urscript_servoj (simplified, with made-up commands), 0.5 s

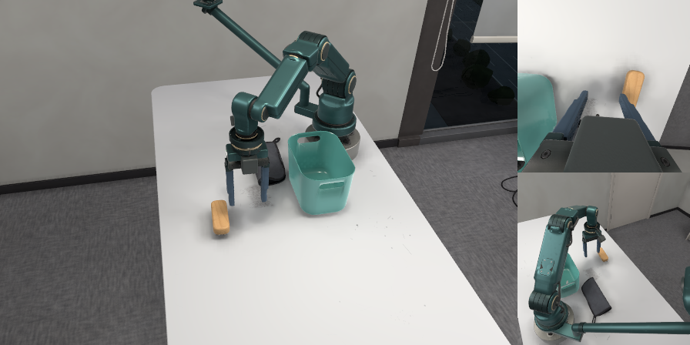R joints -2 42 71 0 67 -42, 357 -30 997, 0 0 -100, 70 -72 0, 60. Camera 1017 433 1709, -65 -43 -62, -55 83 0
servoj([-0.0299, 0.7401, 1.2427, 0.0000, 1.1633, -0.7387])
rq_move(65)

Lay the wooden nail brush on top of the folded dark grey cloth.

servoj([0.0498, 0.9862, 0.7528, 0.0003, 1.4069, -0.7618])
